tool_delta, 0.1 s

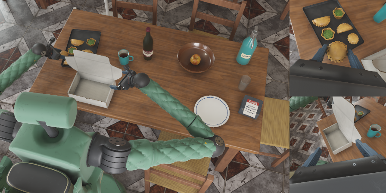R -156 1502 970, -66 61 44, 55 0 83, 110. L -563 1686 1297, 46 77 44, 69 1 -73, 66. Base. Camera 1809, 0 87 50, 100 0 0

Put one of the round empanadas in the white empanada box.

R500500500 L460534458497500502498 B500500500
